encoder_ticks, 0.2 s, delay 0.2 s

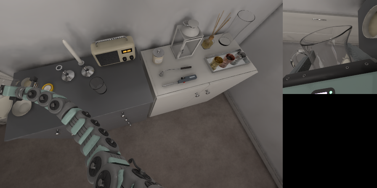R joints -51 17 9 10 -90 9 -5, 705 641 131, 43 90 -5, 23 -17 -96, 103. Torso joints 318. Base. Camera 274 -15 680, 35 -10 -93, -26 -97 0
1465,2240,2153,2164,1026,2152,1990,103,318,0,0,2048

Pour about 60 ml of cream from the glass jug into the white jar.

1496,2241,2128,2161,1047,2148,1953,85,318,0,0,2048
